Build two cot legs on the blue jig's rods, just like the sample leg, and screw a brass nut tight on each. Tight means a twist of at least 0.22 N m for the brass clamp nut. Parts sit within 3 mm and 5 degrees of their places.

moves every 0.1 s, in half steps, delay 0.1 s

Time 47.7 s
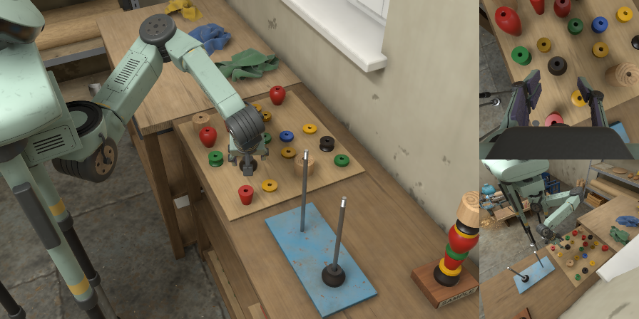C543 R492715490498586552600500503066e437645528

R498518513
hold
R500500500
hold
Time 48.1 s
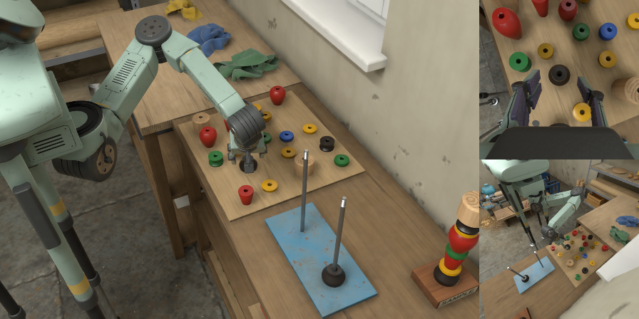C543 R492718493498585552600500504066e437646529

hold
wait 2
R500512506
R500528517
R500542525
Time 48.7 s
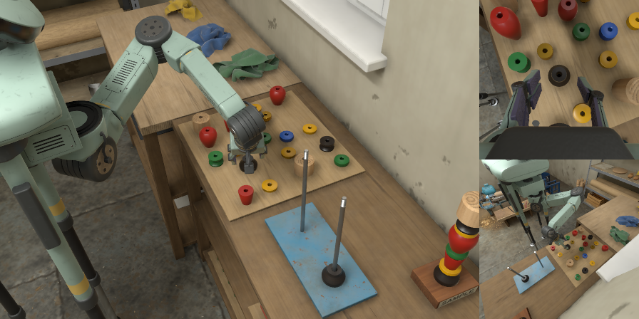C543 R492720494498585552600500504066e437647529

R499548528
R500540523
R500524517
R499510509
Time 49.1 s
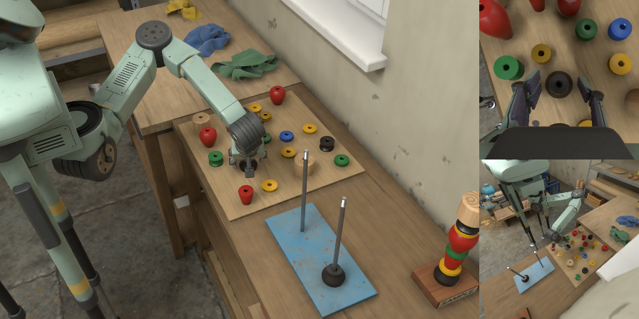C543 R492729499498585552600500504066e435651531

R499504503500500500477
hold
R502502499
R500502500
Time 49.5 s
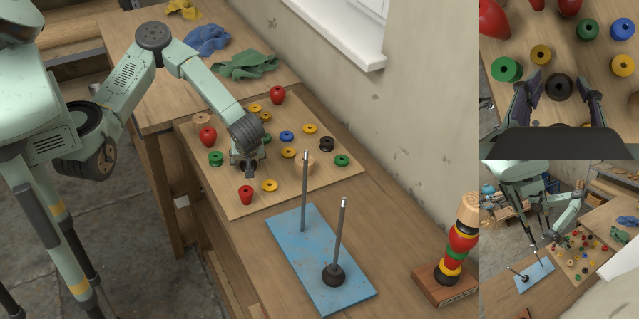C543 R492730500498585552600500504060e434652531

hold
R500502500
hold
hold
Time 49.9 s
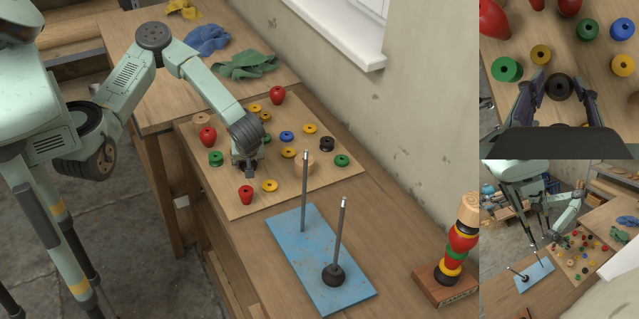C543 R492729500498585552600500504052e434652531

R500486500
R501464497
R505434490500506500500
R512414479500512500500
